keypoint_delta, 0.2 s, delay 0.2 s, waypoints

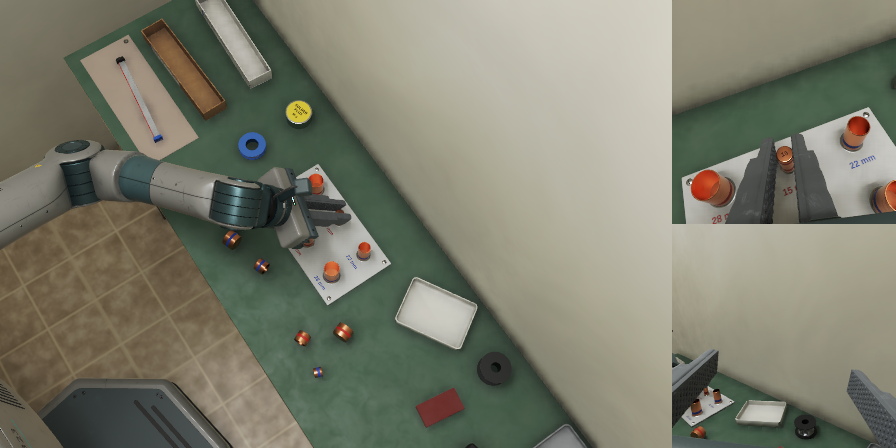R 212 1053 -21, 22 7 97, 94 24 -23, 128. L 28 1283 495, 63 74 24, 35 0 -94, 16. Camera 1338, 2 94 35, 100 -2 0

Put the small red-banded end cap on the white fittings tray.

R500500500499500500499499500 L499492502497498512508499482
